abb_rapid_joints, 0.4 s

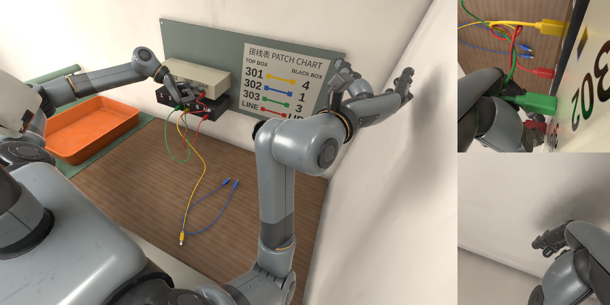R joints 39 17 0 132 -17 -78 124, 559 -265 584, 89 37 26, 41 -91 -11, 96, tips 17 -13 122, 29 106 123, 6 107 125, -18 107 121. L joints 50 81 -46 85 -41 60 -27, 639 230 337, 71 -70 -5, 40 33 86, 0, tips 14 -37 122, 24 -57 125, 6 -45 64, -14 -42 56. Torso joints 601. Base. Camera 81 -277 733, 62 40 -68, 58 -81 5
T_ROB_R: MoveAbsJ [38.7,17.3,-0.3,132.2,-17.0,-78.1,124.1], vmax, fine, tool0;
T_ROB_R: g_MoveTo 96.0;
T_ROB_R: Set_thumb [16.9,-12.7,121.9];
T_ROB_R: Set_index [29.1,106.0,123.5];
T_ROB_R: Set_middle [5.6,107.0,124.6];
T_ROB_R: Set_ring [-18.0,106.8,121.1];
T_ROB_L: MoveAbsJ [50.1,81.2,-46.0,84.6,-41.1,60.4,-27.2], vmax, fine, tool0;
T_ROB_L: g_MoveTo 0.0;
T_ROB_L: Set_thumb [14.2,-37.0,122.5];
T_ROB_L: Set_index [24.3,-56.7,125.2];
T_ROB_L: Set_middle [5.6,-45.1,63.8];
T_ROB_L: Set_ring [-13.5,-42.5,56.2];
Set_torso [601.4];
Set_base [0.0,0.0,0.0];

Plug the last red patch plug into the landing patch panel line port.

T_ROB_R: MoveAbsJ [38.6,17.2,-0.3,131.8,-17.0,-77.8,124.1], vmax, fine, tool0;
T_ROB_R: Set_thumb [16.8,-12.7,121.9];
T_ROB_L: MoveAbsJ [50.1,80.9,-46.1,85.0,-41.4,59.7,-26.8], vmax, fine, tool0;
T_ROB_L: g_MoveTo 22.2;
T_ROB_L: Set_thumb [18.6,-18.5,123.6];
T_ROB_L: Set_index [25.4,-72.5,123.6];
T_ROB_L: Set_middle [5.6,-43.8,74.9];
T_ROB_L: Set_ring [-13.2,-40.6,66.5];
Set_base [0.1,0.0,-0.1];
